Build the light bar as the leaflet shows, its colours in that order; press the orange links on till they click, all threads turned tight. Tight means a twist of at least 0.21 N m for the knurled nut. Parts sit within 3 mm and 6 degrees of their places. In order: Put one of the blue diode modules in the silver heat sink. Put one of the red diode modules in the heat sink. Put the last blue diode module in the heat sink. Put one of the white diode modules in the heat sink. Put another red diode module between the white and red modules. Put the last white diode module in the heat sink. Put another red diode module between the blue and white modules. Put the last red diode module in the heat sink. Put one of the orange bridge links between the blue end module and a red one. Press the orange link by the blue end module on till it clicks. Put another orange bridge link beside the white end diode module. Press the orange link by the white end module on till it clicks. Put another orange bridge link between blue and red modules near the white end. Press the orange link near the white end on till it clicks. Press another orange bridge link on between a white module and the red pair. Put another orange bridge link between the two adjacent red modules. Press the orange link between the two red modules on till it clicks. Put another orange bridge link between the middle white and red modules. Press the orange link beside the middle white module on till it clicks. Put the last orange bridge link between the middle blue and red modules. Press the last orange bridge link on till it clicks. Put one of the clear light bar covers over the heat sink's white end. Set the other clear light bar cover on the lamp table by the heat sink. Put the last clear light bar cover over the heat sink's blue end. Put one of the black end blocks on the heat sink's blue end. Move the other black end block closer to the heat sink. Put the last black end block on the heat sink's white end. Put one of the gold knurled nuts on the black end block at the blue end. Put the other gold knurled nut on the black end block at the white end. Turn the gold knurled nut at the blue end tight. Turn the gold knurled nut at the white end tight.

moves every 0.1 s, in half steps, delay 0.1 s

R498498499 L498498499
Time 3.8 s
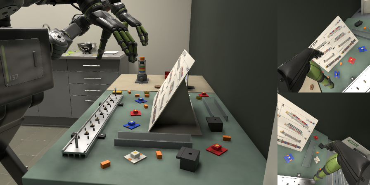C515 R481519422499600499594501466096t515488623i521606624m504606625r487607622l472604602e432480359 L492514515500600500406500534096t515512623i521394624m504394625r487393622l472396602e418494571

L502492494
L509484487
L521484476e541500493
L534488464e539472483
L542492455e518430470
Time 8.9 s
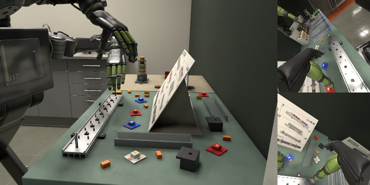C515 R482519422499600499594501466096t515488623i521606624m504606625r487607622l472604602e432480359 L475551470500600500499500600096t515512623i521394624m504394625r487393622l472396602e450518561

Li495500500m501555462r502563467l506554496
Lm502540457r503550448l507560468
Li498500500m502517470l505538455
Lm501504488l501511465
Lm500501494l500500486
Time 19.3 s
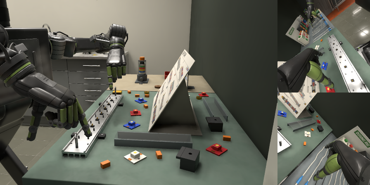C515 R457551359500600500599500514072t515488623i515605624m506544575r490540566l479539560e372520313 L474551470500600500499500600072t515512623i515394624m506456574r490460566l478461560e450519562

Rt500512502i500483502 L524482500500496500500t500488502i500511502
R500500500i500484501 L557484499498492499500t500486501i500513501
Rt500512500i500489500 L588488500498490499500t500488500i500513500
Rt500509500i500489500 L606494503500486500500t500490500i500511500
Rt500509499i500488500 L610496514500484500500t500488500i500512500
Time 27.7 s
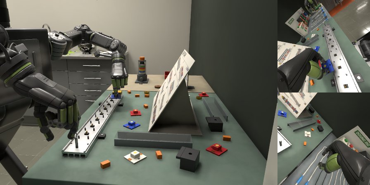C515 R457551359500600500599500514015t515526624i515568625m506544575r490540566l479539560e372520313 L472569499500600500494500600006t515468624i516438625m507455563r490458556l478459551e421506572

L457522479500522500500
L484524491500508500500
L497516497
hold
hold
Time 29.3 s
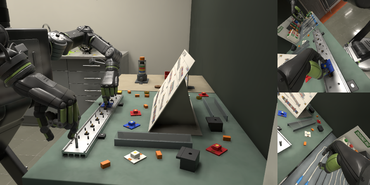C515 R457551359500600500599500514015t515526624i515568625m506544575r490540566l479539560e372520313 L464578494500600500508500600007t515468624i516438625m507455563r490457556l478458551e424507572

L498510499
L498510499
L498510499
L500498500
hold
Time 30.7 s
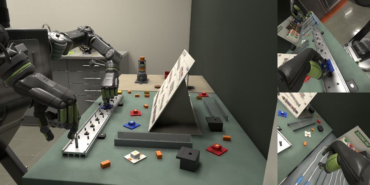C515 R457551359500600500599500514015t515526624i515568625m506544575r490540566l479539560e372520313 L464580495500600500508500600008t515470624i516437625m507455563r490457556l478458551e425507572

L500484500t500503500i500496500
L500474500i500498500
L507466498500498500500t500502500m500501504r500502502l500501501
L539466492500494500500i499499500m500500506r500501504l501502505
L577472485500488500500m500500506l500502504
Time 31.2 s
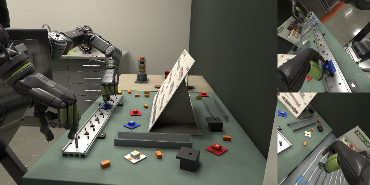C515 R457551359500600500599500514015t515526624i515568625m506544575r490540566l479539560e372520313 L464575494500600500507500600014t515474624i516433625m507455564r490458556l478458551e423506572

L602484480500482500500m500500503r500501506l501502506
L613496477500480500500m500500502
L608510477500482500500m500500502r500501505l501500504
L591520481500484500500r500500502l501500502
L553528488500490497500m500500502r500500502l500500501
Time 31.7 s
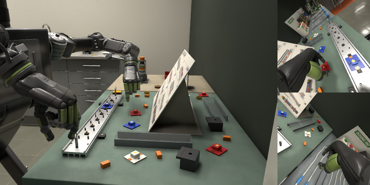C515 R458551359500600500599500514015t515526624i515568625m506544575r490540566l479539560e372520313 L491572489499600500493500600016t515475624i515432625m507456570r490460564l479461558e441518566

L518530495500496497500m500500502
L500518500
Lm500500502
hold
hold
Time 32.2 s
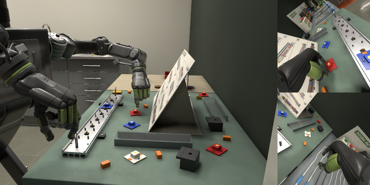C515 R457551359500600500599500514015t515526624i515568625m506544575r490540566l479539560e372520313 L498578488499600500488500599016t515475624i515432625m507456573r490460566l478461559e446522564

hold
hold
L497500503
hold
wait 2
L495498496
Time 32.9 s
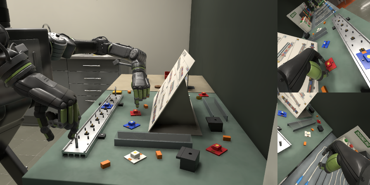C515 R457551359500600500599500514015t515526624i515568625m506544575r490540566l479539560e372520313 L498579488500600500488500599016t515475624i515432625m507456574r490460566l478461559e446522564

L494502492
L491508486
L489514485
L494520489
L497522495
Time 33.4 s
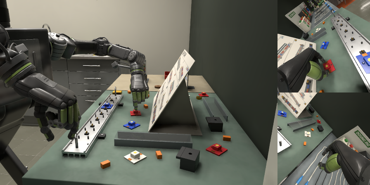C515 R457551359500600500599500514015t515526624i515568625m506544575r490540566l479539560e372520313 L496581486500600500488500599016t515475624i515432625m507456574r490460566l478461559e446522563

L497518500
L499512502
hold
hold
hold
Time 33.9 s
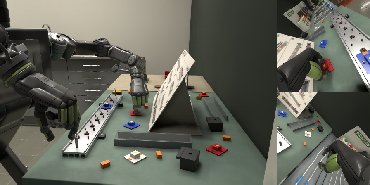C515 R457551359500600500599500514015t515526624i515568625m506544575r490540566l479539560e372520313 L496585485500600500488500599016t515475624i515432625m507456574r490460566l478461559e447524563

L498496499501500498500t500495500i500504500
L500494497
L498494499i500505500
Lt500496500i500505500
Lt499500500i500501500
Lt501488496i502512496m500500499r500500499l501500499
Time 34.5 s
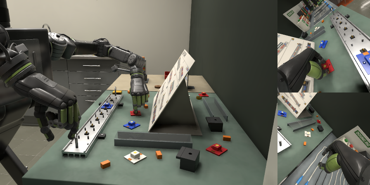C515 R457551359500600500599500514015t515526624i515568625m506544575r490540566l479539560e372520313 L496585485500600500488500599009t515471624i515436626m507456574r490460566l478461559e447524563

Lt502476491i504523491m500500497r500500497l501500497
Lt504468486i506531485
Lm500500497r500500497l501500497
Lt504469486i506531485m500500497r500500497l501499497
L500494500m500500497
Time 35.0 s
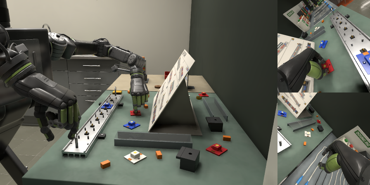C515 R457551359500600500599500514015t515526624i515568625m506544575r490540566l479539560e372520313 L496585485500600500488500599006t515468624i515438625m507456571r490460563l479461556e447524563

L498484499m500500497r500500497l500500498
L495468496m500500497l500500498
L482450481500502500500m500500497r500499497
L465438461500506500500
L449448440501510498500m500500497r500499498l500499499
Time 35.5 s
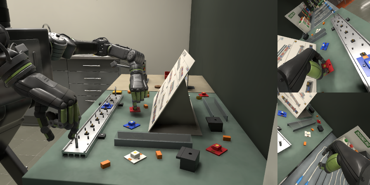C515 R458551359500600500599500514015t515526624i515568625m506544575r490540566l479539560e372520313 L495578483500600500489500599006t515468624i516438625m507456566r490460559l479460553e447522563

L438464422500510500500
L432480414500512500500e543516469
L431488415498512499500t504470487m500499499r499499499l500499499e548516460
L432494417498512499500
L432496417499512502500
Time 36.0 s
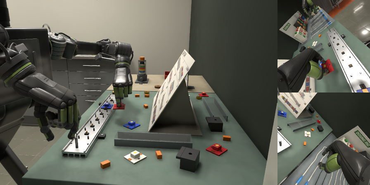C515 R457551359500600500599500514015t515526624i515568625m506544575r490540566l479539560e372520313 L479570462501600500499500600006t515468624i516438625m507455563r490459557l478459552e456526556

L429496414499512502500r500498499
L432500417500510500500
L437506421500510500500
L443512432497508500500
L465520458497504500500
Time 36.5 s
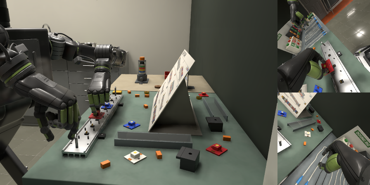C515 R457551359500600500599500514015t515526624i515568625m506544575r490540566l479539560e372520313 L461570439500600501510499599007t515468624i516438625m507455563r490457556l478459551e473535535

L485524487
L497516500
hold
hold
L499498502
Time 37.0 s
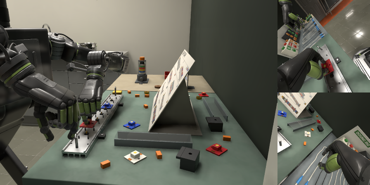C515 R457551359500600500599500514015t515526624i515568625m506544575r490540566l479539560e372520313 L456575433500600500512500599007t515468624i516438625m507455563r490457556l478459551e475539529

hold
L499500502500496500500
L502504501500490500500
L502508501
L499508502
L499508502
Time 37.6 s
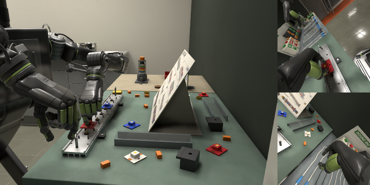C515 R457551359500600500599500514015t515526624i515568625m506544575r490540566l479539560e372520313 L456576433500600500508500600007t515468624i516438625m507455563r490457556l478459551e474540529

L499510502e500498503
L499510502
L499508502
L499510502
L499510502
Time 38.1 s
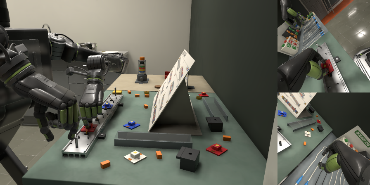C515 R457552359500600500599500514015t515526624i515568625m506544575r490540566l479539560e372520313 L456579433500600500508500600007t515468624i516438625m507455563r490457556l478459551e474541530

L499510502
L499508502
L497506503
hold
hold
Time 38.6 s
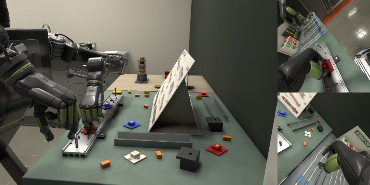C515 R457551359500600500599500514015t515526624i515568625m506544575r490540566l479539560e372520313 L457581433501600500508500600007t515468624i516438625m507455563r490457556l478459551e473542530

L499498502500500500500
hold
hold
hold
L499498502
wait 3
L499504502t504478492i504523491
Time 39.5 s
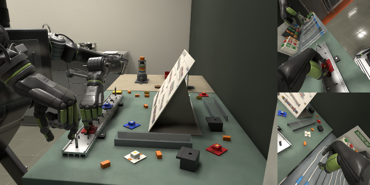C515 R457552359500600500599500514015t515526624i515568625m506544575r490540566l479539560e372520313 L457581433501600500508500600007t515468624i516438625m507455563r490457556l478459551e473541530

L497508500t501493498i501507498
Lt500501500i499499500
L496506502t499503500i498496500
L497498503t500504500i500495500
L497488503i500496500
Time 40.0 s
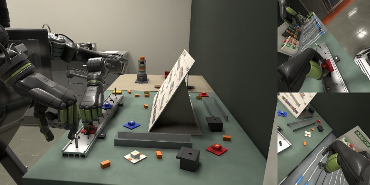C515 R457551359500600500599500514015t515526624i515568625m506544575r490540566l479539560e373520313 L456581433501600499508500600010t515470624i516436625m507455563r490457556l478459551e473542530

L499476502t500503500i500499500m500501502r500501501l500501501
L505468504500502500500i499500500m500501505r500501502l501502503
L531468519501516498500m499501506r500502506l501502505
L562472536503530500500i500499500m499500506r500501504
L582482543502540501500m499499504r500503504
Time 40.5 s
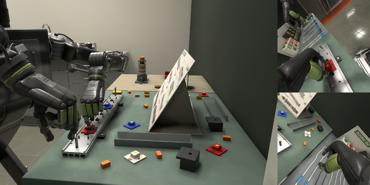C515 R457552359500600500599500514015t515526624i515568625m506544575r490540566l479539560e372520313 L459575434501600500513500599015t515474624i515432625m507456567r490458559l479460554e474538531

L588494545500546500500t500501501m500499503r500502504l500500502
L588498545500550500500m500500502
L588498545500552500500m500500502l500500502
L584504544500548500500r500499501
L576512540501538498500m500500502r500499501l500500502
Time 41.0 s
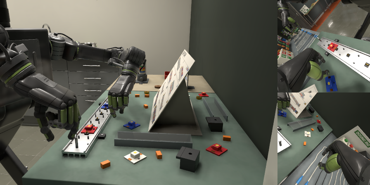C515 R458551359500600500599500514015t515526624i515568625m506544575r490540566l479539560e372520313 L484573447500600500553500585016t515475625i516431625m506456572r490461565l478461558e474534534

L549522527501524498500r500499501
L516526509
L502518501501502498500m500501501
Ll501500500
L497500500
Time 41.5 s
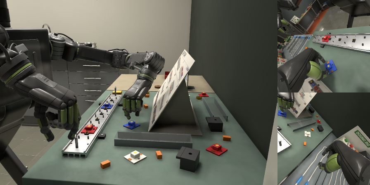C515 R457551359500600500599500514015t515526624i515568625m506544575r490540566l479539560e372520313 L495578452500600500568500573016t515475625i516431625m506456574r490460566l478461559e476536530

hold
hold
L496502502
L493506499
L493512499498498499500
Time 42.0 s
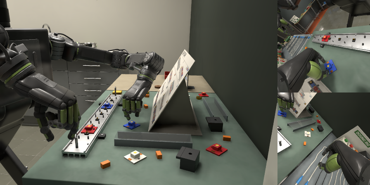C515 R457551359500600500599500514015t515526624i515568625m506544575r490540566l479539560e372520313 L494579452500600501568499573016t515475625i516431625m506457574r490460566l479461559e476536530

L493520499
L494522500
L497522500
L500516500
L500510500
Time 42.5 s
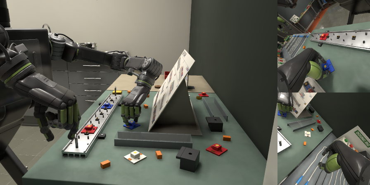C515 R457551359500600500599500514015t515526624i515568625m506544575r490540566l479539560e372520313 L493585452501600500567499574016t515475625i516431625m506457574r490460566l479461559e475538530

L499504502
Li499500500
hold
Lt500499499
Lt500494500i500504501
L499498502500498503500i500504500
L500494503i500505500
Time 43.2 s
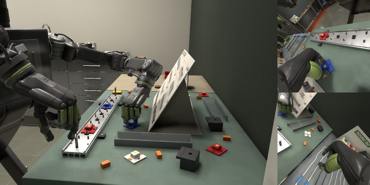C515 R457551359500600500599500514015t515526624i515568625m506544575r490540566l479539560e373520313 L493585452501600500568500574014t515474624i515432625m506457574r490460566l479461559e474539530

Lt500501500i500507500
Lt500499500i500501500
Lt501486496i502511496m500500499r500500499l500500499
Lt503472490i504521491m500500497r500500497l500500497
Lt504465485i506530486
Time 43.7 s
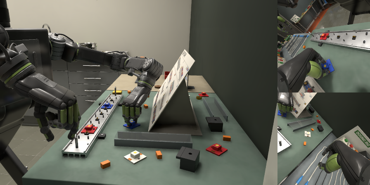C515 R457551359500600500599500514015t515526624i515568625m506544575r490540566l479539560e372520313 L494585452499600500567500574008t515470625i515437625m506457574r490460566l479461559e475539530

Lt504467486m500500497r500500497l501500497
Li506530486m500500497r500500497
Lm500500497l501499498
L499496502t504468485m500500497r500500497l500500498
L499484502
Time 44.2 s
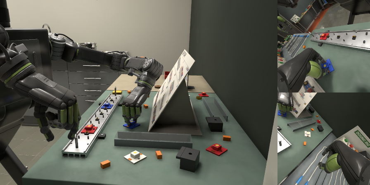C515 R457551359500600500599500514015t515526624i515568625m506544575r490540566l479539560e372520313 L494585452500600500567500574006t515468624i515438625m506457569r490460561l479460555e475539530

L493468499500498500500m500500497r500499497l500500498
L478448486500490500500
L461438469500480500500m500500497l500499498e503474508
L441446451500470500500i506531485m500500497r499499498
L427466441500466500500
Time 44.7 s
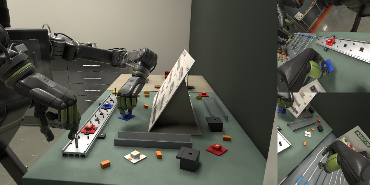C515 R457551359500600500599500514015t515526624i515568625m506544575r490540566l479539560e372520313 L488573447500600500558500581005t515467624i515437625m507456565r490459557l479460552e475535531

L421484436499464502500m500499499r500499499l500499499
L419492432499462502500
L419496432499462502500
L420498433497464500500
L425504437497468500500
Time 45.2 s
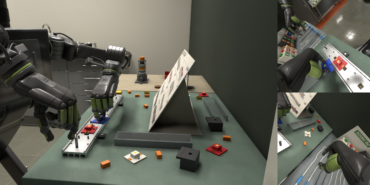C515 R457551359500600500599500514015t515526624i515568625m506544575r490540566l479539560e372520313 L466570428500600500528500596006t515467624i516437625m507456563r490458556l478459551e478534525

L431512442499474502500
L458520466499484502500
L484524488
L497516503
L500506506500498500500
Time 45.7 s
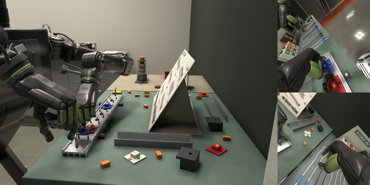C515 R457552359500600500599500514015t515526624i515568625m506544575r490540566l479539560e372520313 L454575417500600500512501599006t515467624i516437625m507456563r490458556l478459551e481539512

hold
hold
hold
L502500501500494500500
L504502498499486502500
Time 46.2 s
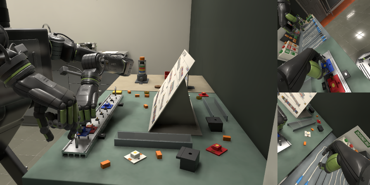C515 R457552359500600500599500514015t515526624i515568625m506544575r490540566l479539560e372520313 L454576418500600500511500599006t515467624i516437625m507456563r490458556l478459551e481540512

L503506500
L500508503
L497510503e500498503
L499510502
L500510503
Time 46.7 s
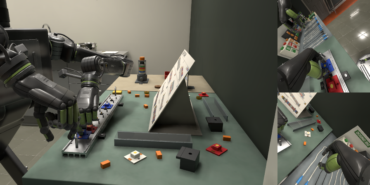C515 R457552359500600500599500514015t515526624i515568625m506544575r490540566l479539560e372520313 L455578417499600499505501600006t515467624i516437625m507456563r490458556l478459551e480541513

L499510502
L499510502
L499508502t506469486m500499499r499499500
L499508502
L499506502
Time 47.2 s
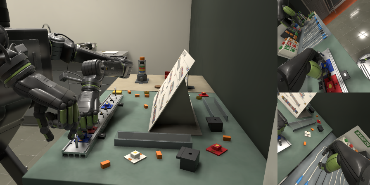C515 R457551359500600500599500514015t515526624i515568625m506544575r490540566l479539560e372520313 L455581417499600499505501600006t515468624i516438625m507455563r490458556l478459551e480542513

hold
L499504502501498498500
hold
L499504502500500500500
hold
L499498502
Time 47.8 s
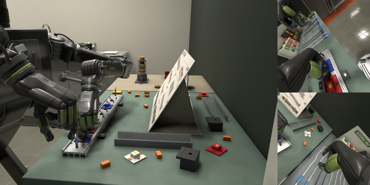C515 R457551359500600500599500514015t515526624i515568625m506544575r490540566l479539560e373520313 L455581417500600499505501600007t515468624i516438625m507455562r490457556l478459551e480542513

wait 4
L499498502
hold
hold
hold
R506490508500498500500 L499502502t503483494i502516494
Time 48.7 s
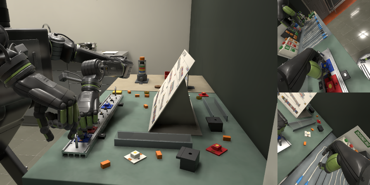C515 R457551359500600500599500514015t515526624i515568625m506544575r490540566l479539560e372520313 L455581417500600500505500600007t515468624i516438625m507455562r490457556l478459551e480542513

R517482517500494500500 L499504502t500501500i500501500
R538482536500488500500 L499504502t500502500i500498500
R559488554500482500500 Lt500504500i500496500
R571494565500478500500 L500498503i500496500
R574498570500474500500 L499488504
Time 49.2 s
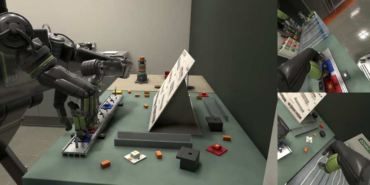C515 R468548368500600500597500525015t515526624i515568625m506544575r490540566l479539560e385521314 L455581417500600500505500600011t515471624i516434625m507455562r490457556l478459551e480542513

R574504570498472499500 L497476503t500503500i501500500m500500501
R570510569498472499500 L499462504i499500500m500501505r500502504l501502503
R567524566500470500500e575512542 L502438510500496500500i499500500m500502507r500501504l501502505
R562544560501470498500e564518543 L511418521500490500500i499499500m500502507r500501507l500501504
R551566548500472497500 L528416541500486500500r500501505l500500505
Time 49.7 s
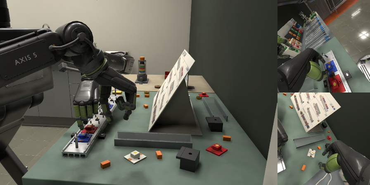C515 R486552384499600500588501548015t515526624i515568625m506544575r490540566l479539560e411524325 L456573418499600499504501600015t515474624i515433625m507456567r490459559l479460553e481538513

R536582534498474499500 L544426562501484498500t500500501m500501503r500501505
R521588521500476500500 L555442577501482498500m500500502r500500502l501501503
R509586514501482498500 L559462584502480501500m500500502r500500502l501500501
R502564504501490498500 L562478587502480501500r500500501l500500501
R497538500 L564488588500480500500m500499502l500500501
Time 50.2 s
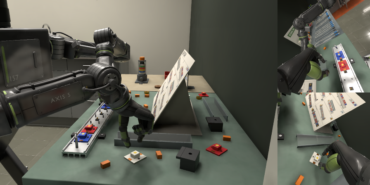C515 R496573393499600500574501567015t515526624i515568625m506544575r490540566l479539560e418535333 L469555435500600499487501599015t515475625i515432625m507457572r490460566l479461559e477526531

R498516499 L564494588500478500500
L567496588503478500500
R497498500 L565498586503480500500
L565500586500480500500
L565500586500480500500
